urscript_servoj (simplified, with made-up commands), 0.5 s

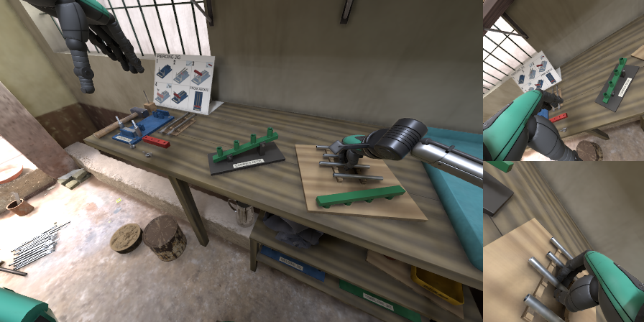R joints 78 54 -72 104 41 -66 45, 615 -213 883, 14 -14 -98, 98 14 12, 7, tips 16 34 125, 24 57 125, 7 56 125, -10 40 59, -21 40 54. L joints 129 76 -74 113 91 -98 37, 439 311 1181, 0 0 -100, -100 0 0, 96, tips 15 12 123, 21 -106 124, 4 -106 125, -13 -107 122, -28 -104 102. Torso joints 203. Base. Camera 164 19 1258, 73 18 -66, 20 -98 -4
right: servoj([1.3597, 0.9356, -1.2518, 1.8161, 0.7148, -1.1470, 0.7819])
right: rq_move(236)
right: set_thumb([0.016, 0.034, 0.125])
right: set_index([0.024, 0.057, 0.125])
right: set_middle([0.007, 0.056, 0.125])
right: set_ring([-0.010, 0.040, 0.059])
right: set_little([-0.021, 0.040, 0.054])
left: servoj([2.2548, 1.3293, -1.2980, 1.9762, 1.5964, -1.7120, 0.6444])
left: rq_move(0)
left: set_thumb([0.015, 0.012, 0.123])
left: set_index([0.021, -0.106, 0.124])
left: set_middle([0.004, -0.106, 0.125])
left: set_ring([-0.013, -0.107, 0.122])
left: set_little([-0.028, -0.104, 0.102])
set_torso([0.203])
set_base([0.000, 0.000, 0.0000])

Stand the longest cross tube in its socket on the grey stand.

right: servoj([1.3835, 0.9435, -1.2209, 1.8501, 0.7567, -1.1808, 0.8073])
right: rq_move(255)
right: set_thumb([0.016, 0.049, 0.120])
right: set_index([0.023, 0.051, 0.123])
right: set_middle([0.006, 0.047, 0.122])
right: set_ring([-0.010, 0.041, 0.056])
right: set_little([-0.021, 0.041, 0.051])
left: servoj([2.2540, 1.3304, -1.2984, 1.9772, 1.5962, -1.7111, 0.6444])
set_base([0.000, 0.000, 0.0001])
